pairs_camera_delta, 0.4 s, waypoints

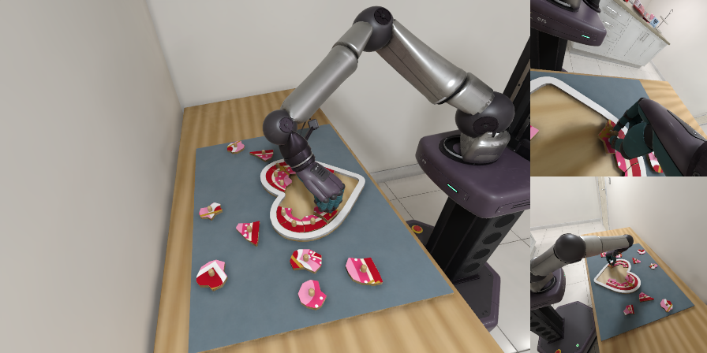R 153 77 682, 10 75 65, 80 33 -51, 1, tips 15 34 124, 16 57 125, 7 44 64, -10 42 57, -22 41 52. Base. Camera 561, -11 -76 -64

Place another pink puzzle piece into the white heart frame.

position x=+1 y=+8 z=+2 grip=-1 thumb thumb_x=+1 thumb_y=+8 thumb_z=-2 index index_x=+1 index_y=-7 index_z=-2 middle middle_x=+0 middle_y=+0 middle_z=+0 ring ring_x=+0 ring_y=+0 ring_z=+0 little little_x=+1 little_y=+0 little_z=+0 | base forward=+0 left=+0 turn_left=+0.0
